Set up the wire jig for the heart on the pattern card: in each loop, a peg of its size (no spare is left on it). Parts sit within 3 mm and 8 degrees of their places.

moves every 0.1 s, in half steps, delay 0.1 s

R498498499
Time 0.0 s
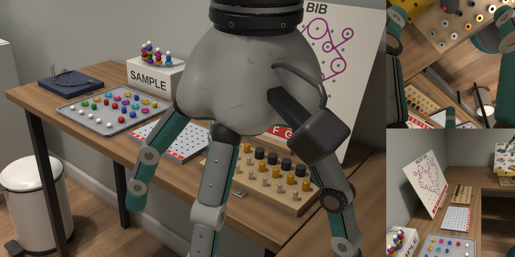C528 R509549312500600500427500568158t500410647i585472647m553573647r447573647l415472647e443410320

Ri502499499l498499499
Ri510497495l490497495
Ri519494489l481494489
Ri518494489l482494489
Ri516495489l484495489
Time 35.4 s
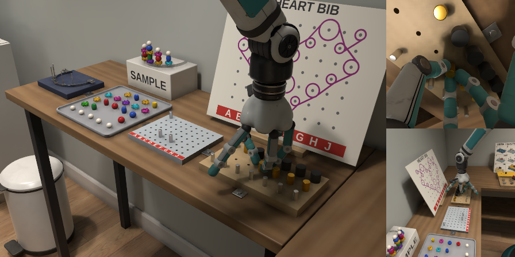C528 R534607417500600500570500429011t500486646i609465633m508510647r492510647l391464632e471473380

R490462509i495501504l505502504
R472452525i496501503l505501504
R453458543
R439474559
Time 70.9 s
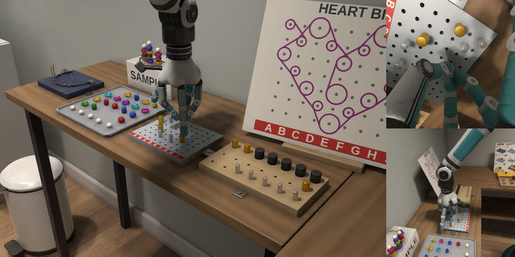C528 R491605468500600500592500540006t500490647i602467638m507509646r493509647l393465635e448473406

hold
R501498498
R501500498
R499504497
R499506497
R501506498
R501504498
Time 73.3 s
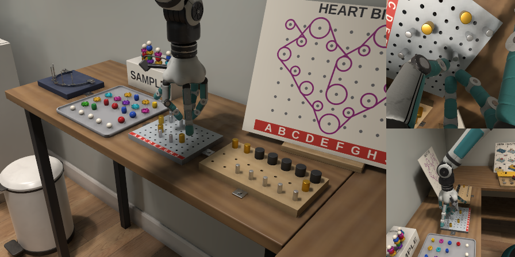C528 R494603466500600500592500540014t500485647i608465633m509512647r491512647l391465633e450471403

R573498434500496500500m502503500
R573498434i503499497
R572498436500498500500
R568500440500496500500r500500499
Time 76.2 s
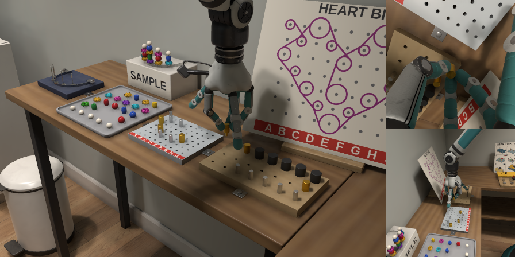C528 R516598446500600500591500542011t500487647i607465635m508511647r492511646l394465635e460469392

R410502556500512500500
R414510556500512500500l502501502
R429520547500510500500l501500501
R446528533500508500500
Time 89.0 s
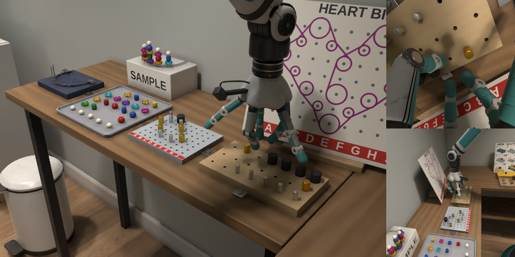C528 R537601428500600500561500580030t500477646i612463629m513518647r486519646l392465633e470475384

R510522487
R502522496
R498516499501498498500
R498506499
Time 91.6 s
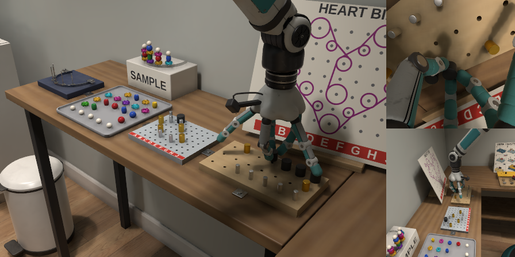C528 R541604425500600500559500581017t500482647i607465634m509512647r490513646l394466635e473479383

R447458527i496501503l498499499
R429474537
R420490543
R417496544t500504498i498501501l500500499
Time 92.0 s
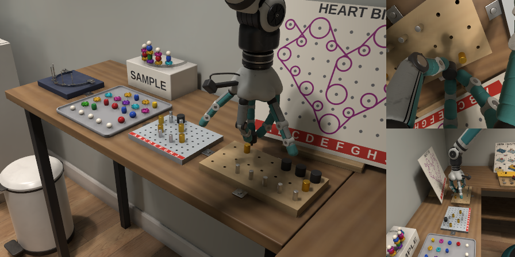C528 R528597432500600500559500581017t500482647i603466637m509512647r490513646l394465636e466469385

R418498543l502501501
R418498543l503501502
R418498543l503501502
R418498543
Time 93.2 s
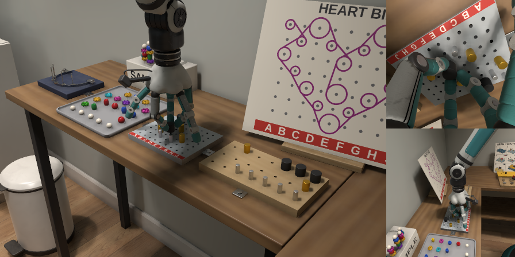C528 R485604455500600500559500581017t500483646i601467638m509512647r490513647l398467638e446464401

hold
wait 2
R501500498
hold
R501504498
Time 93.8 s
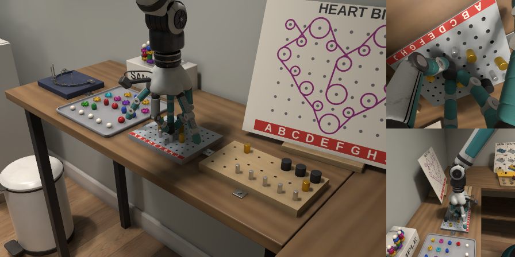C528 R485605455500600500559500581017t500483646i601467638m509512647r490513647l398467638e446465401

R499506497
R499506497
R499504497
hold
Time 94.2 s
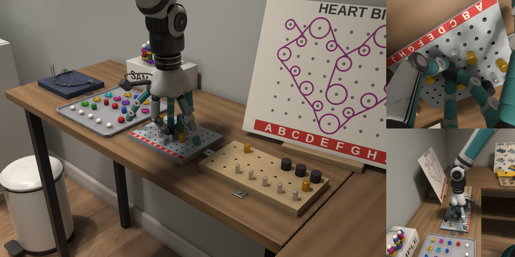C528 R485606456500600500559500581017t500483646i601467638m509512647r490513647l398467638e447466402

hold
hold
hold
hold
R502498496
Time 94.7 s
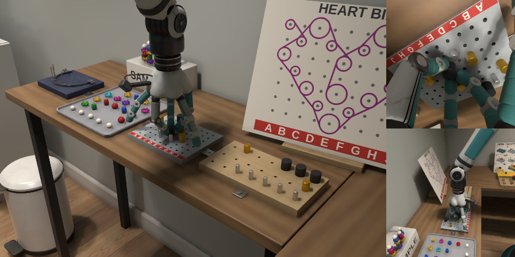C528 R485607456500600500559500581017t500483646i601467638m509512647r490513647l398467638e447466402

hold
hold
hold
R499502497
R499506497t500503499m499498499r501499499
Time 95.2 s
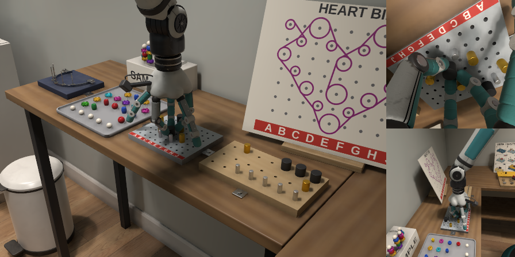C528 R485607455500600500559500581017t500483646i601467638m509512647r490513647l398467638e447466402

R501506498t500501500m500499500
R502504496t500499500m500501500r500501500
Rm500501500
Rt500499500m501501500r499501500
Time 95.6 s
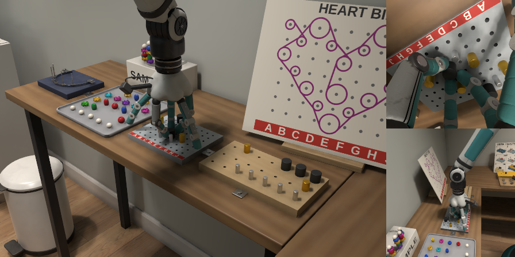C528 R485608455500600500559500581018t500482647i601467638m509513647r490514646l398467638e447467402

R499498497t500499500
R499496497t500497500m502502500r498502500
R499486497m502502500r498503500
R502474495i504499498m502504500l496499498
R515466480i507498495m502503499l493498495
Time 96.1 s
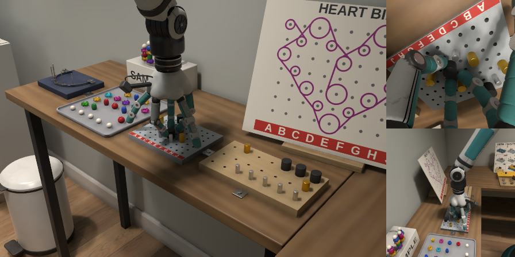C528 R485606455500600500559500581025t500479647i601467638m512515647r488516646l398467637e447466402

R531466465t500502500i508497494m500500499r501499500l493498494
R544478449500498500500i507498494r501499500l496499496
R553492438i505498495l494498494
R558498434500498500500t500502499i503499497r501499499l494498494
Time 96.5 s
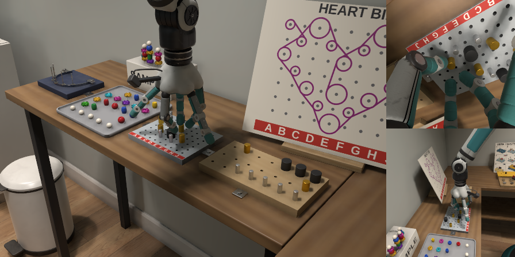C528 R493601447500600500558500581024t500480647i610464631m512516646r488516647l394466635e449461397

R558498434500498500500t500504498i498500502m498498499r502497499l496499497
R557498435500496500500t500503500i501499499m498498500r501498500l495498495
R559498436t500501500i501500500m499499500r500499500
R559498434499498497500t500501499i497501503m499498499r501499499l499500499
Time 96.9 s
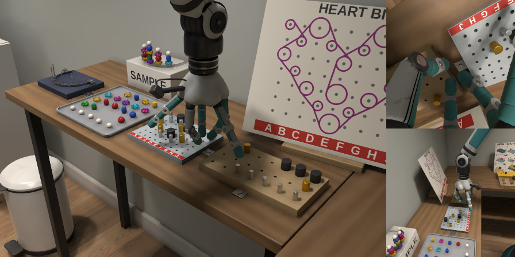C528 R506601433499600500556500583019t500483646i611464630m511515646r490514646l390464631e456461389

R558500434499498497500t500500501i501500499m499499500r501499500l498499498
R554502436500498500500t500502499i499500501m499498499r501499499l501500501
R549506443500498500500i498501502r501499500l504501504
R532516462t500500501i501500499m500500501r500500501l499500499
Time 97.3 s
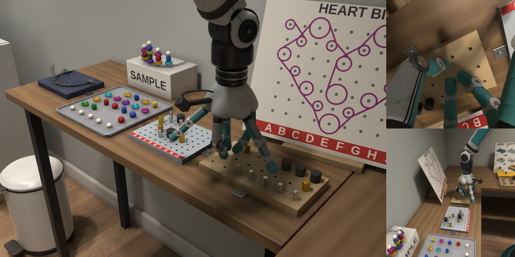C528 R518602419500600501555500583016t500485646i612464630m510513646r490513645l388464630e462461382

R514522482t500500501m500500501r500501500l499500499
R502520495t500501500i499500500m499499500r500499500l501500500
R499516497t500499500i504499496m500500501r500500501l496499496
R499508497i504499496m500500501r500500501l496499496
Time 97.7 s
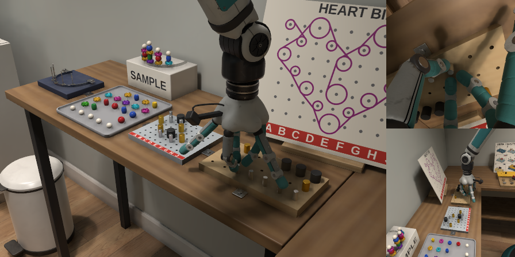C528 R522606415500600500555500584015t500485646i608465633m509513646r490513646l392465633e466465380

Ri506498494l494498494
Ri504499496l496499496
Rm500500499
hold
Ri504498496
R498498499
R497498501
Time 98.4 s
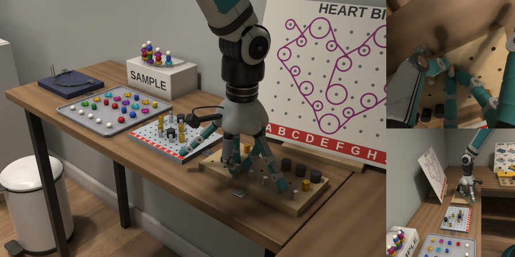C528 R522607415500600500555500584017t500484646i611464631m510513646r490514647l390465632e466466380

Ri502499498
hold
hold
Rt500503500m498498500r502497500l497499497
Rt500504500m497496500r503496500
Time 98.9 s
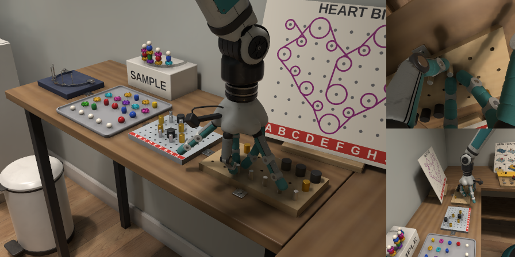C528 R521607415500600500555500584017t500484646i613463629m510513646r490514647l390465632e466466380

Rt500504500r503496500
Rt500505500m497496500r503495500
Rt500504500m497496500r503495500
Rm497496500
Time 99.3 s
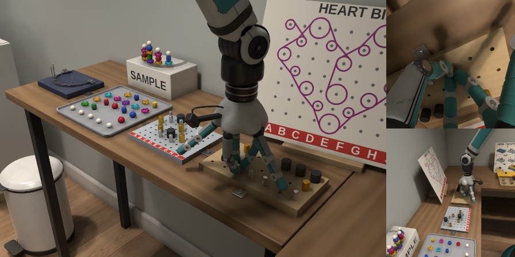C528 R521607415500600500555500584007t500489647i613463629m507509647r493509648l390465632e466466380

Rt500501499m499499499r502497498
Rt500504497i498501502m498497497r504496496l499499499
R499492497i496502504l501500500
R501478498i495502504m498498498r503497498l502500501
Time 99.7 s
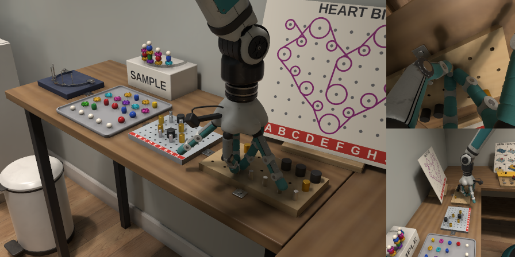C528 R521607415500600500555500584005t500489647i612463630m507508647r494508647l390464632e466466380

R493462510i496501504l502501502
R483454528
R474458550i495501503
R465474565i497501502l499500499
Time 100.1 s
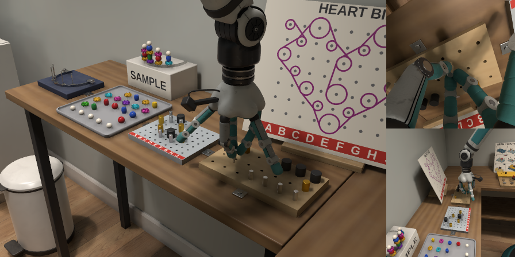C528 R519599420500600500555500584005t500489646i608465634m507508647r494509648l394466635e463461380

R460488576i497501502
R459496578i497501502
R460498576l502500501
R460498576
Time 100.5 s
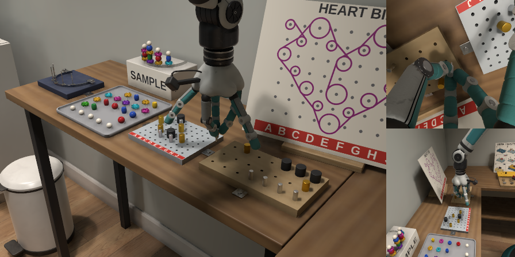C528 R511597437500600500555500584005t500489646i603466637m507508647r494509648l394466635e457461388

R460502576t500503499r502496498l503501502
R460510576l503501502
R462520571
R466526562
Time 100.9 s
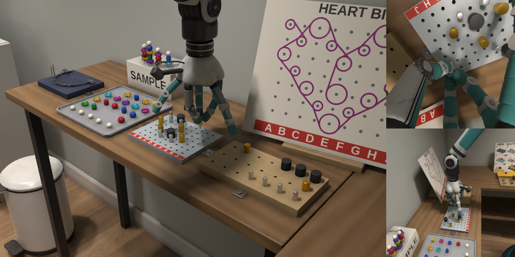C528 R502599454500600500555500584006t500489647i602467638m507508647r493508648l397466637e453466397

R474526543
R487522520
R498514504
hold
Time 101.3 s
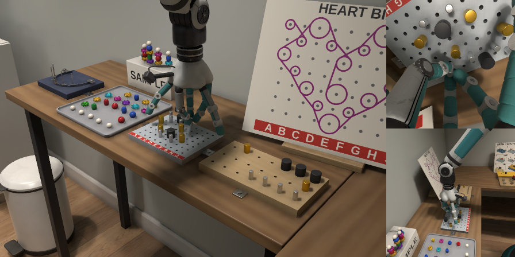C528 R497604462500600500555500584006t500489647i602467638m507508647r493508648l398467638e451472403

hold
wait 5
R502498496
R502498495
hold
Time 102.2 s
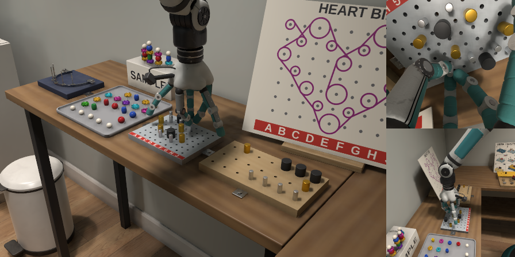C528 R498605462500600500555500584006t500489647i602467638m507508647r493508648l398467638e451473403

R502500496
R501502498
R501502498t500504497m499498499r502496497
R499504497
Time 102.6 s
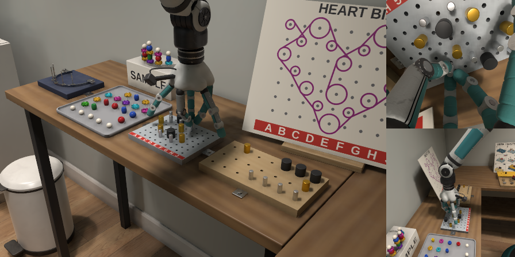C528 R498605462500600500555500584006t500489647i602467638m507508647r493508648l398467638e452473403

R499506497
R499504497
hold
hold
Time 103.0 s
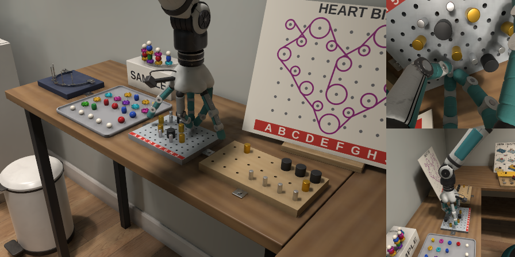C528 R498606462500600500555500584005t500489646i602467638m507508647r493508647l398467638e452474403

R500504496
R502508496t500503499m499499499r502497498
R501508498t500501500m499500500r501499500
R499504497t500499500m500501500r500501500
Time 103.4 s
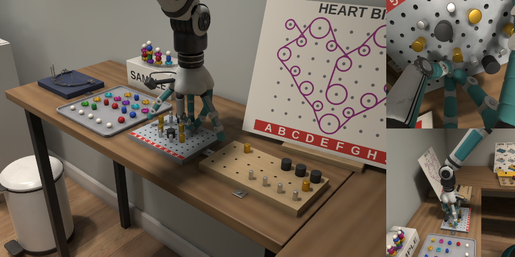C528 R498608462500600500555500584006t500489646i602467638m507508647r493508647l398467638e452475403

hold
Rm501501500r499501500
R501498498t500499500
R501496498t500497500m502502500r498502500
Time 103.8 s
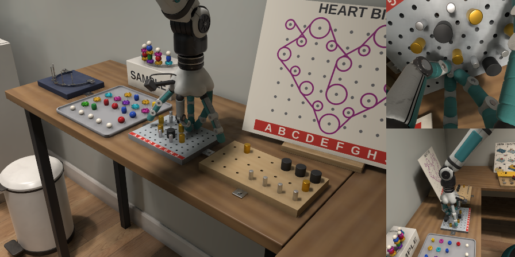C528 R498608462500600500555500584008t500488646i602467638m508509647r493509647l398467638e452475404

R501484498i501500500m502502500l499500500
R502472496i506498496m501502500r498503499l494498496
R506466485500498500500i508498494r499502499l492498494
R514466469500494500500t500499500i507498494m500502500l493498494
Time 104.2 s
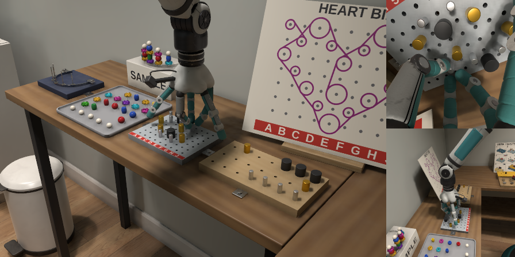C528 R498606462500600500555500584013t500485646i603466637m509511647r491511647l397466637e452473403

R530476447500492500500i506498495r500501500
R540492428500488500500t500499500r500501500l496499496
R544498419500486500500
R545498417500486500500
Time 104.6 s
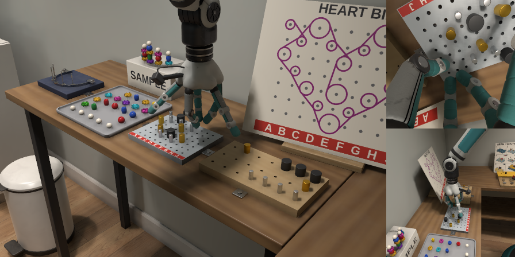C528 R504601451500600500549500587016t500484646i612464630m509513647r491513646l391465633e454468397

R545498417500486500500l496498496
R545498417500486500500
R546498420500486500500
R544498419498488499500
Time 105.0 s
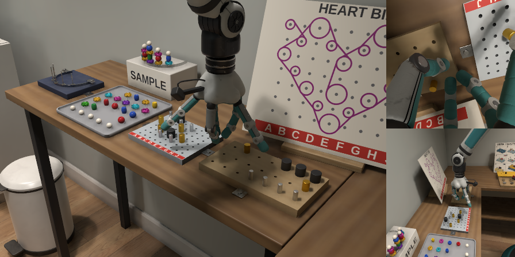C528 R514601434500600501540499592016t500484646i612463630m509513647r490513646l389464631e460464388

R544500419498488499500
R544500421500486500500
R535502435500488500500
R525506452498492499500
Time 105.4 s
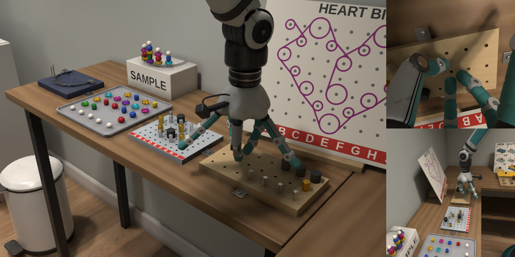C528 R524601416500600501530499595016t500484646i612463630m509513647r490513646l388463630e466463379

R512516473
R502522490
R500520500500500500500
R499514502
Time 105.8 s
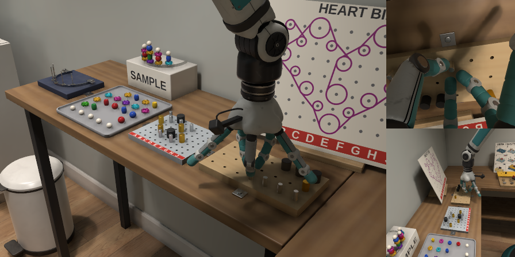C528 R528605409500600500526500596016t500484646i612463630m509513647r490513646l388463630e469465377

R498508499
hold
hold
hold
hold
